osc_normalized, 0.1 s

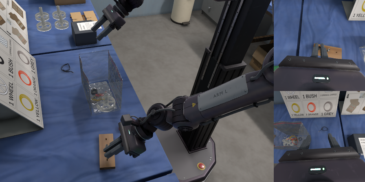R 422 -199 186, 76 6 -65, 8 -100 0, 60. L 505 288 63, 73 -8 -68, -11 -99 0, 8. Base. Camera 613 687 748, -29 -65 -70, -94 34 8

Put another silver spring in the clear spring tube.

[0.000, 0.000, 0.000, 0.000, 0.000, 0.000, -0.09, -0.097, -0.032, 0.022, 0.000, 0.000, 0.000, 1.00, 0.000, 0.000, 0.000]
